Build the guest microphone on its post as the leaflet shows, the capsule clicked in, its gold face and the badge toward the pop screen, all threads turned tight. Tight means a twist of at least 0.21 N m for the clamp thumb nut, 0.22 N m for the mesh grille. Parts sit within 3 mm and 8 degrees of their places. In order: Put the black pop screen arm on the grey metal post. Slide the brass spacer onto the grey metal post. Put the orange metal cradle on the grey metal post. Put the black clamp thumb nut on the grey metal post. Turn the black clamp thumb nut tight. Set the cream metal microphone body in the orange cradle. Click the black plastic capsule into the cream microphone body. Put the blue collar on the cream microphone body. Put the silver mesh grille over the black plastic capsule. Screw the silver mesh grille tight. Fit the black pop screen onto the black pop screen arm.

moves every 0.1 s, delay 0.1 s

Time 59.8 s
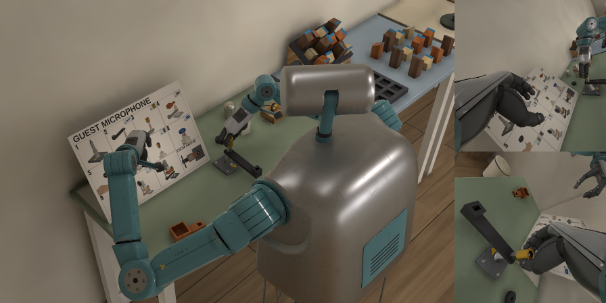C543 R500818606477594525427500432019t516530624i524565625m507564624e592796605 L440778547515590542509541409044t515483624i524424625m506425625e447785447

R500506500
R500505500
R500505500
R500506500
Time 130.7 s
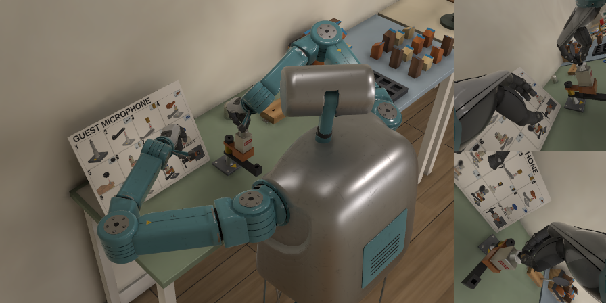C543 R510790593523595522433499574004t514537624i524556625m506557624e569728612 L464790567526589537510536407037t515480625i524427625m506427625e436757456

R501511500t504521491
R501513500
R501514500t504523490i498488495m500490495
R501514500
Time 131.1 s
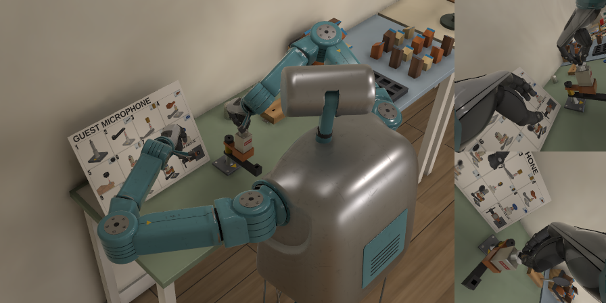C543 R510790593522595523433498574004t513537623i523555625m506556624e569728612 L464790567526589537510536407037t515480625i524427625m506427625e436757456

R501512500
R501508500
R501503500
R501498500
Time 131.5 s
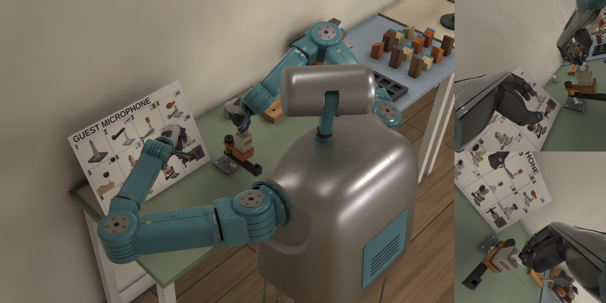C543 R510791593523595523433498574004t513537623i524555625m506556624e568728612 L464790567526589537510536407037t515480625i524427625m506427625e436757456

R501495500
hold
hold
hold
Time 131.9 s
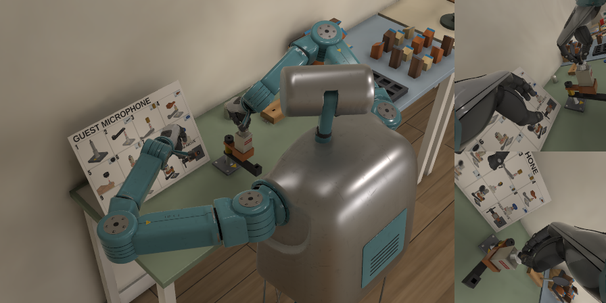C543 R510789593523595522433499574004t514536623i524555625m506556624e569728612 L464790567526589537510536407037t515480625i524427625m506427625e436757456

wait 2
R500500499
R500502500t502518494i498491497m499492497
R500502500t501506498i499497499m500497499
Rt500499500i500501500m500501500
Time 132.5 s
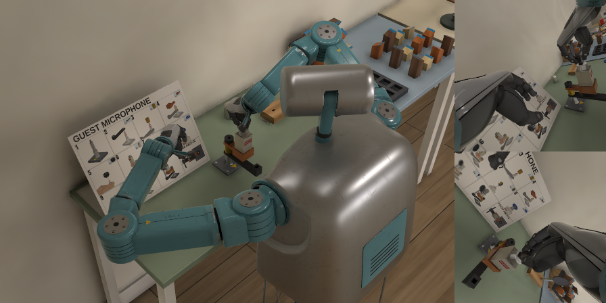C543 R510790593523595522433499574005t514537623i524556625m506557625e569728612 L464790567526589537511536407037t515480625i524427625m506427625e436757456

Rt500498500
Rt500498500i500502500m500502500
Rt500498500i500502500m500502500
Rt500495500i500507500m500506500
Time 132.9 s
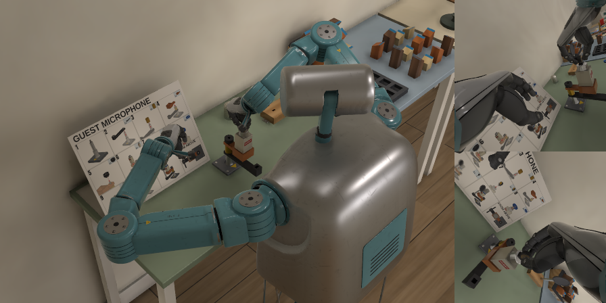C543 R510790593523595522433499574009t514534624i524558626m506559625e569728612 L464790567526589537511536407037t515480625i524427625m506427625e436757456

Ri500507500m500506500
Rt501496501
hold
hold
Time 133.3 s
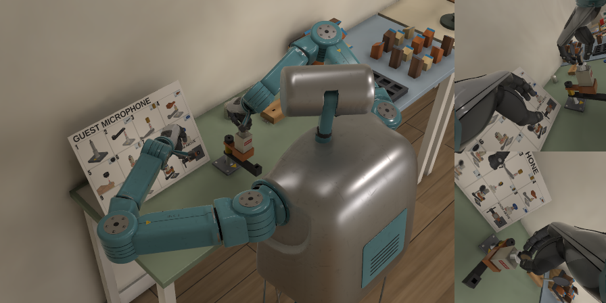C543 R510790593523595522433499574021t515529624i524565626m506565625e569728612 L464790567526589537510536407037t515480625i524427625m506427625e436757456

hold
R500490500t500495500i500505500m500505501
R503481502500499500500t500490500i500510500m500511501e508487499
R515480511499497501500t500485500i500515500m500515500e528487507
R528486521497495502500t500485500i500515500m500515500
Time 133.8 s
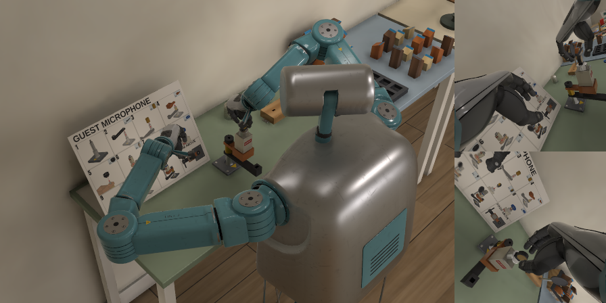C543 R511786593523595522432499573030t515525625i524569626m506570626e571726612 L464790567526589537511536407037t515480625i524427625m506427625e436757456

R538495529496494502500
R543502533497493503500m500505500
R545508533497493503500
R544512533497493502500e577523500
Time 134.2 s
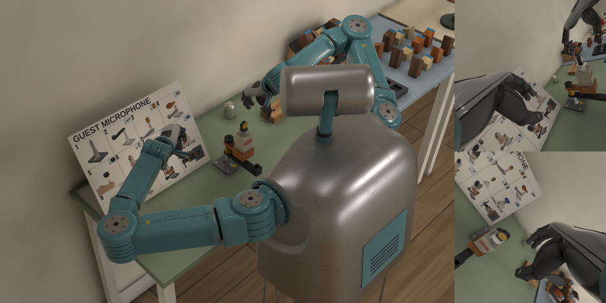C543 R525783604518596520426500567058t515510625i524584626m506584626e596728619 L464790567526589537510536407037t515480625i524427625m506427625e436757456

R543514533497493502500e576525491
R543515533496493502500e575528482
R544516533496494502500
R543518533496494502500
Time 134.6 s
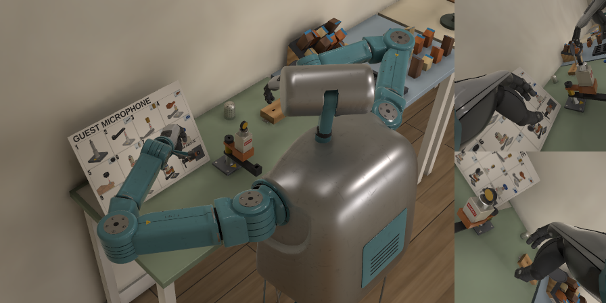C543 R543789618512598517419500559059t515510625i524584626m506584625e628739615 L464790567526589537510536407037t515480625i524427625m506427625e436757456

R542519532497493502500
R542520532497493502500
R542522532496493502500
R541524532496493502500
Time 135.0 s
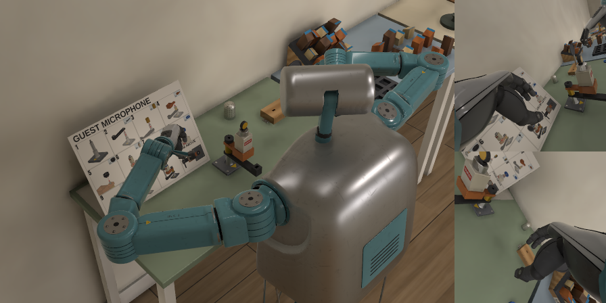C543 R561797631507599512414500551059t515510625i524584626m506584625e651750602 L464790567526589537510536407037t515480625i524427625m506427625e436757456

R540526531497493502500
R539527530497493501500
R537530529496493501500e505506492
R535533527496493501500
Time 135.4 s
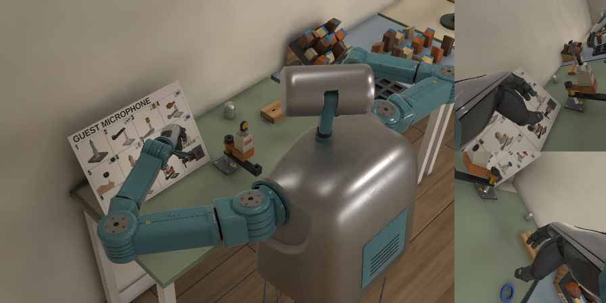C543 R578807644503600507409500542059t515510625i524584626m506584625e659753592 L464790567526589537510536407037t515480625i524427625m506427625e436757456

R531537524497493501500
R526540520497493501500
R516538513498494501500
R508532507499496500500
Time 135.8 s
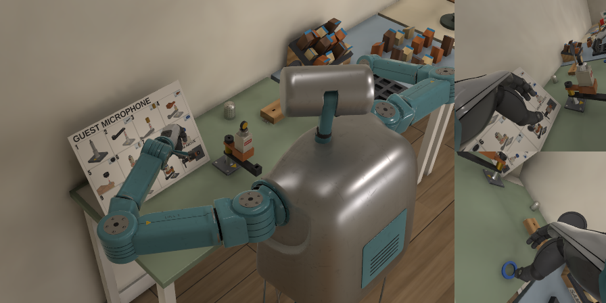C543 R592823653501600501405500533059t515510625i524584626m506584625e658754594 L464790567526589537510536407037t515480625i524427625m506427625e436757456

R503521502
R501512500
R500505500500500500500
R500502500
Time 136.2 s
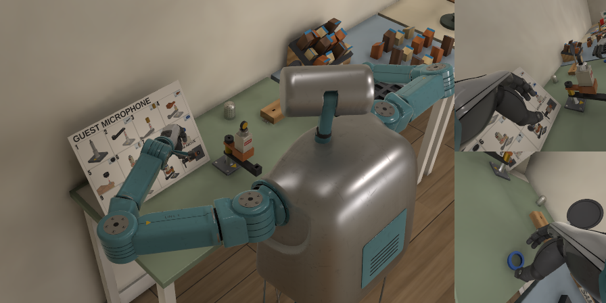C543 R594833655500600500404500529059t515510625i524584626m506584625e654754598 L464790567526589537511536407037t515480625i524427625m506427625e436757456

hold
hold
hold
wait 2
R499510499
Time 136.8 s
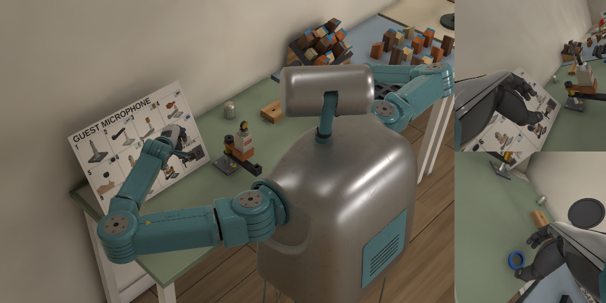C543 R594833655500600500404500529059t515510625i524584626m506584625e654754598 L464790567526589537510536407037t515480625i524427625m506427625e436757456

R499520499
R500523500
R500519500500501500500
R500512499
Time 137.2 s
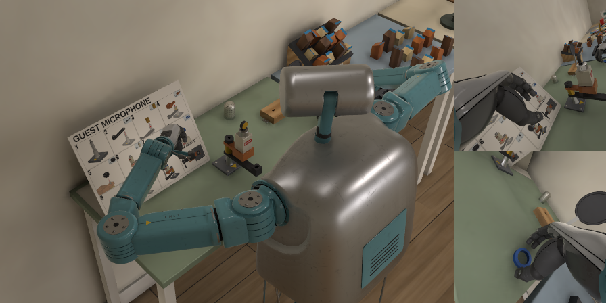C543 R594841655500600500404500529059t515510625i524584626m506584625e651754601 L464790567526589537511536407037t515480625i524427625m506427625e436757456

hold
hold
Rt500503500i500498500m500497500
Rt500509500i500492500m500492500
Rt500512500i500489500m500488500
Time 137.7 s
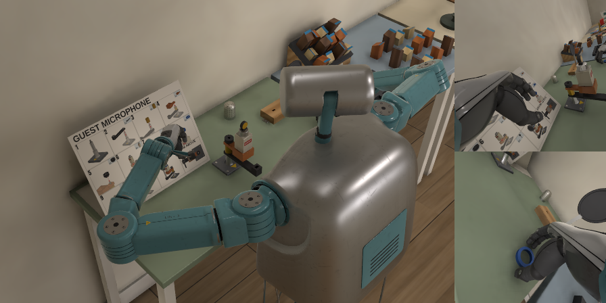C543 R593842655500600500405500530058t515510625i524584626m506584625e650754602 L464790567526589537510536407037t515480625i524427625m506427625e436757456

Rt500511500i500488500m500488500
Rt501502500i499499500m500499500
R500502500t501509498i499496499m500497499
Rt501515497i499495499m500495498
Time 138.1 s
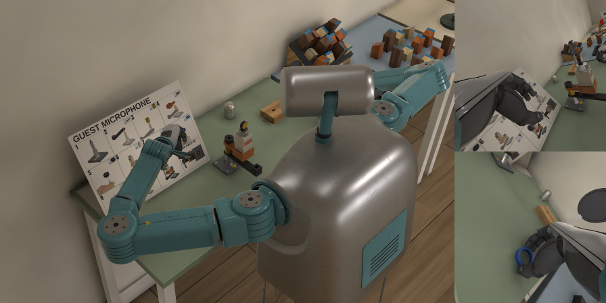C543 R594842655500600500405500530042t515517625i524574626m506574625e650754602 L464790567526589537510536407037t515480625i524427625m506427625e436757456

Rt501518497i499492499m500492498
Rt501515497i499492499m500492498
Ri499491498m499491498
hold
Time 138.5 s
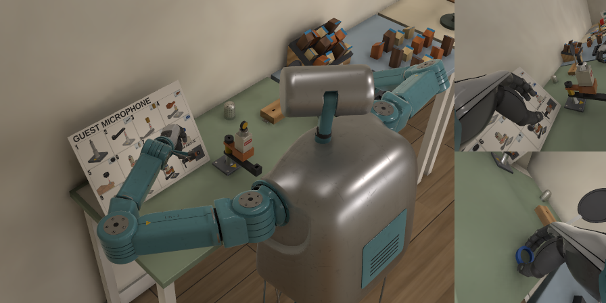C543 R593842655500600500405500530038t515520624i524573625m507573625e650754602 L464790567526589537511536407037t515480625i524427625m506427625e436757456

hold
hold
hold
R500491499500499500500
R499478498500498500500
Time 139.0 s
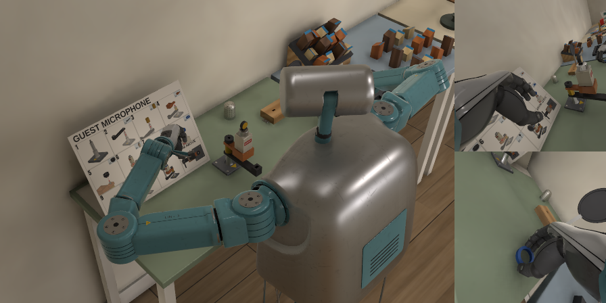C543 R593842655500600500405500530037t515520624i524573625m506572625e650754602 L464790567526589537511536407037t515480625i524427625m506427625e436757456

R495463496500496501500t501513497i499494499m500494498
R490455493500495500500t500511499i500495500m501495499
R484453489499494500500t500512498
R479455485499494500500t501513498i500493499m500494498
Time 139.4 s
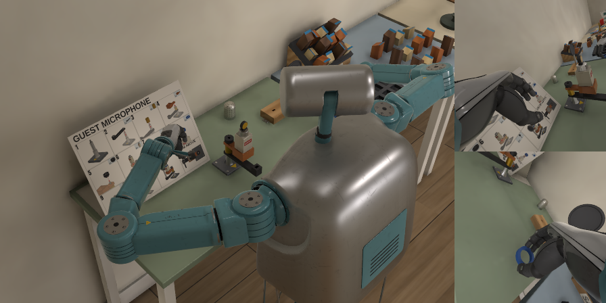C543 R591829653500600500403500525038t515520624i524573625m506572625e655753597 L464790567526589537510536407037t515480625i524427625m506427625e436757456

R475458481500494500500t501515497m500493498
R471460478500494500500t501516497i499492498m499492498
R468463476500494500500
R466466475499494500500
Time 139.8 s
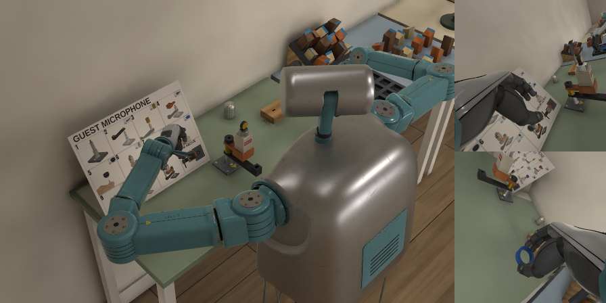C543 R581810646500600500401500517037t515520624i524572625m507572625e656753596 L464790567526589537510536407037t515480625i524427625m506427625e436757456

R465469474499493501500
R464471473499493501500
R463473471500494500500t501511498i499495499m500495498
R462475471500494500500
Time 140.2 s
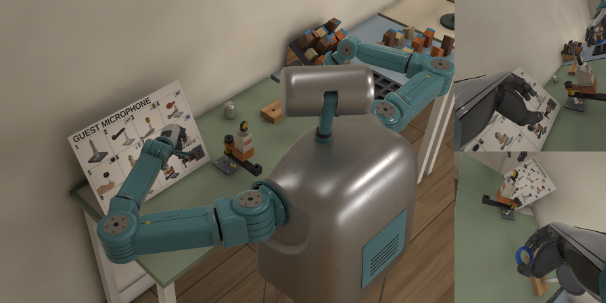C543 R566797635500600500400500507037t514520624i524572625m506572625e652750600 L464790567526589537510536407037t515480625i524427625m506427625e436757456

R461477471500494501500t501512498
R460478471499494501500t501511498
R460480470499494500500
R460482469500493500500e467484519
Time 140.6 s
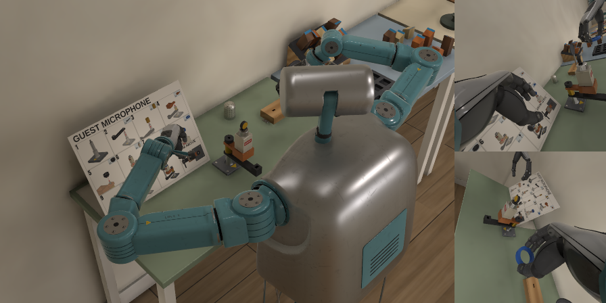C543 R550787623500600500400500499038t515520624i524573625m506572625e643746608 L464790567526589537510536407037t515480625i524427625m506427625e436757456

R459484469500493501500e465481517
R459485469500494501500
R459488469500494500500
R458489469500494501500
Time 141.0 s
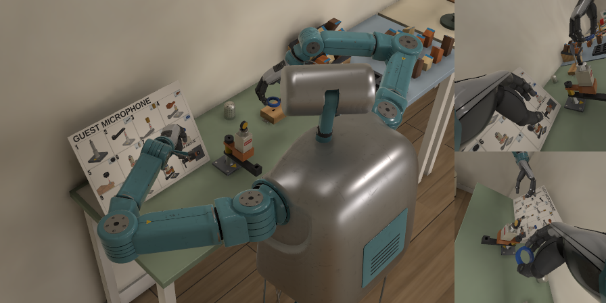C543 R532779610500600500401500489038t515519624i524573625m506572625e627739616 L464790567526589537510536407037t515480625i524427625m506427625e437757456

R458494469499494501500e455485508 Le499500500
R461500470499494501500t501512498
R472509478500496500500t502514498i499494499m500494499
R484515488500497501500t501512498
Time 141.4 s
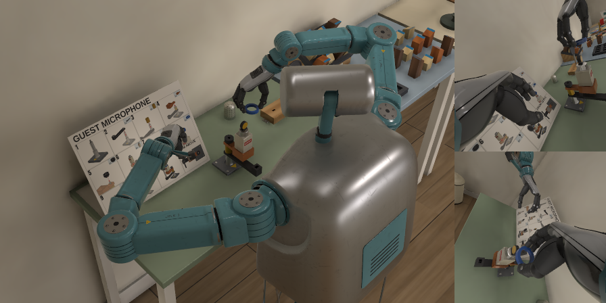C543 R515777597500600499402500480038t515520624i524573625m506572625e608733620 L464790567526589537511535407037t515480625i524427625m506427625e436757456

R494514495t501514498
R499510499t501511498i499495499m500495498
hold
hold
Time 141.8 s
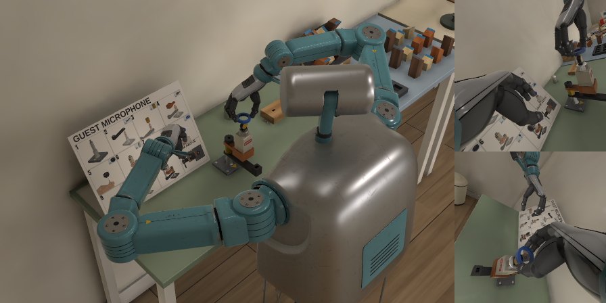C543 R510782593499600499403499478038t515520624i523573625m506572625e603735620 L464790567526589537510536407037t515480625i524427625m506427625e436757456

R500500500
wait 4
R500500500500500499500
R500501500
R500502499500500499500
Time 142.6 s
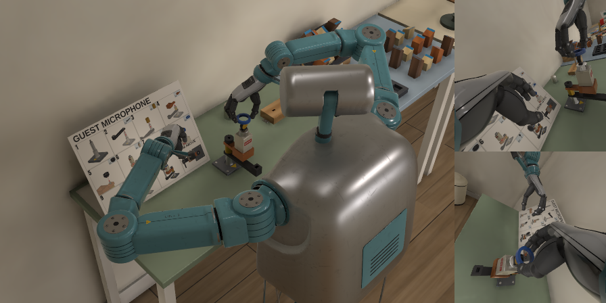C543 R510783593499600499403499478038t515520624i523573625m506572625e603735621 L464790567526589537510536407037t515480625i524427625m506427625e436757456

R501505499500500499500
R501506500
R500506500
R500506500
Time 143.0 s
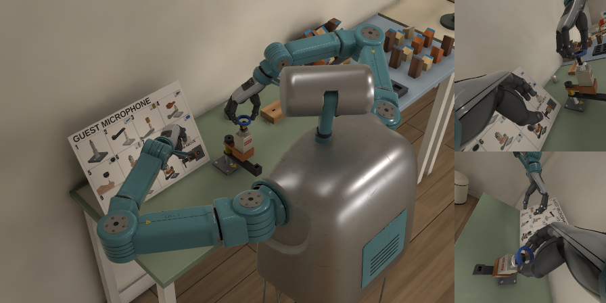C543 R511784593501600499403500478038t515520624i523573625m506572625e603736621 L464790567526589537511536407037t515480625i524427625m506427625e436757456

R500506500
R500505500
R500505500t500511498
R500506500
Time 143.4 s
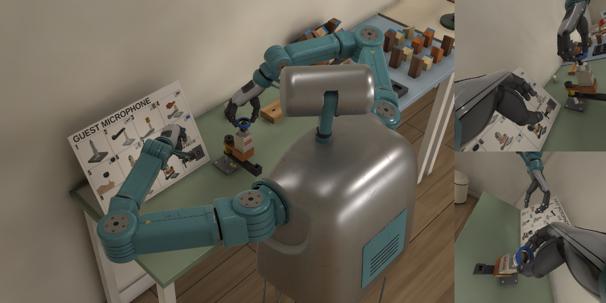C543 R511787593500600499403500478038t515520624i523573625m506572625e603737621 L464790567526589537510536407037t515480625i524427625m506427625e436757456

R500506500
R500506500
R500506500
R500506500
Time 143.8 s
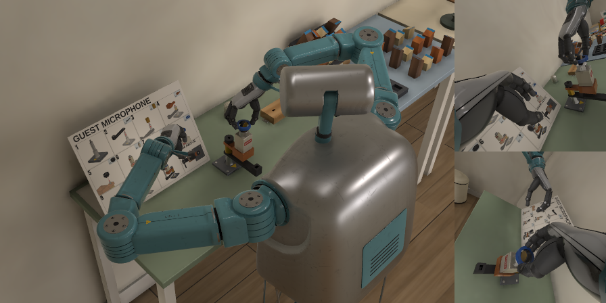C543 R511789593501600499403500478038t515520624i523573625m506572625e603738621 L464790567526589537510536407037t515480625i524427625m506427625e436757456

R500506500
R500506500e500499500
R500506500
R500505499
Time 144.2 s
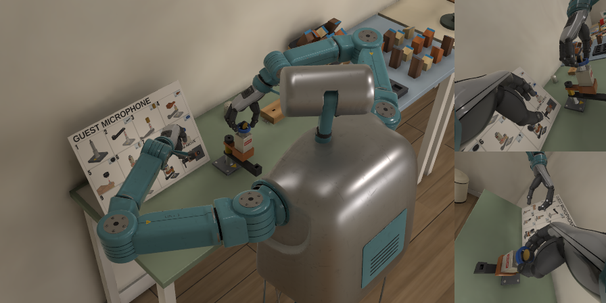C543 R511792593501600499402500478038t515520624i523573625m506572625e602739621 L464790567526589537510536407037t515480625i524427625m506427625e436757456

R500506499
R500506500
R500506500
R500506500
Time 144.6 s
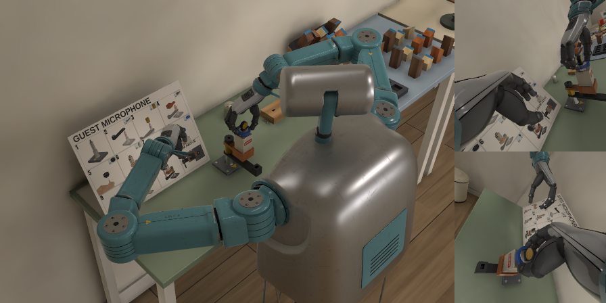C543 R511794593500600499403500478038t515520624i523573625m506572625e602739621 L464790567526589537510536407037t515480625i524427625m506427625e436757456

R500506500
R500505500
hold
R500501500
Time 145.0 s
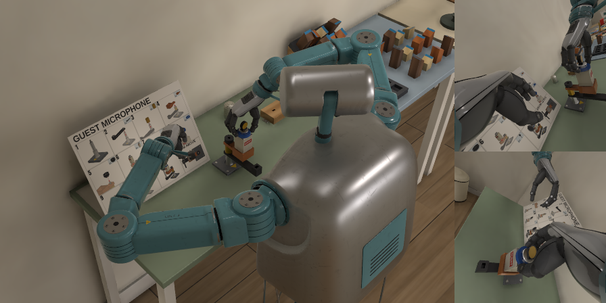C543 R511797593501600499403500478038t515520624i523573625m506572625e602740621 L464790567526589537511536407037t515480625i524427625m506427625e436757456

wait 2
Rt500513498i500494499m500494499
Rt500514497i500493499
Rt500516497m500493499
hold
Ri499493499
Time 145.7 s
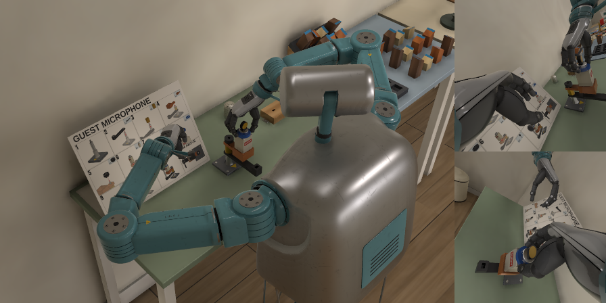C543 R511797593500600499403500478037t514520624i524573625m506572625e602740621 L464790567526589537510536407037t515480625i524427625m506427625e436757456

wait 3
R500500500t501512498i500494499m500494499
Rt500504500i500498500m500498500
Rt500499500i500501500m500501500
Rt500499500i500502500
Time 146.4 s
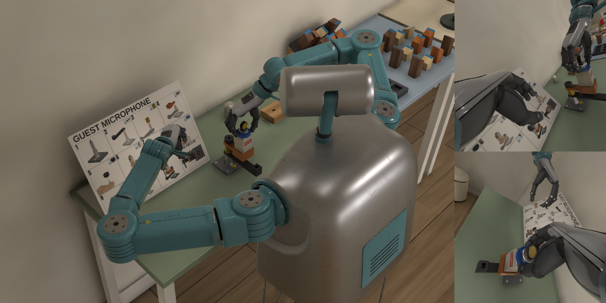C543 R511797593500600499403500478038t513519624i524573625m506572625e602740621 L464790567526589537510536407037t515480625i524427625m506427625e436757456

Rt500499500i500502500m500502500
Rt500498500i500503500m500503500
Rt500495500i500506500m500507500
Rt501493500i500507500m500509500
Rt501495500m500506500
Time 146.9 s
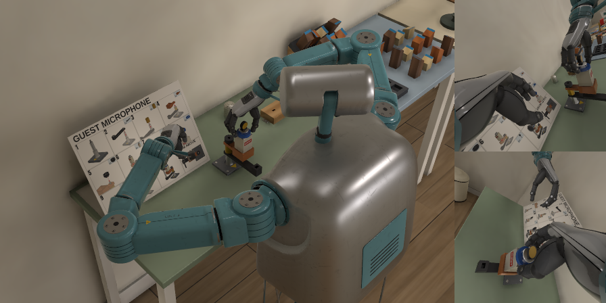C543 R511797593500600499403500478045t513516625i524577625m506576625e602740621 L464790567526589537510536407037t515480625i524427625m506427625e436757456

hold
Rt501499500
Rt501500500
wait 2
R500491500
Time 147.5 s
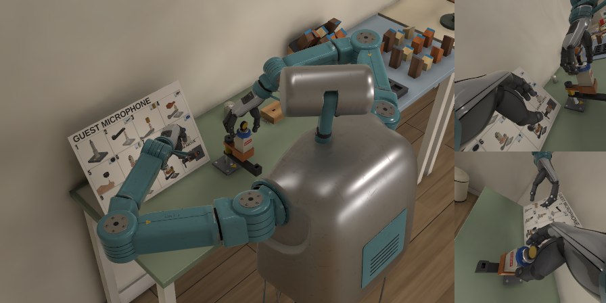C543 R511797593501600499403500478056t515511625i524582625m506582625e602740621 L464790567526589537510536407037t515480625i524427625m506427625e436757456

R500481500
R500474500
R500474502500501500500t500497500i500503500m500503500
R499476513500504500500i500504500
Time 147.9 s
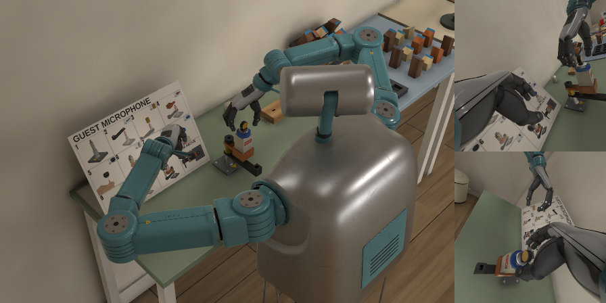C543 R511788593500600499402500478056t515511625i524582625m506582625e603738621 L464790567526589537510536407037t515480625i524427625m506427625e436757456

R497481526500508500500m500503500e503490498
R494490540500511500500
R493499549500512500500
R493506552500513500500
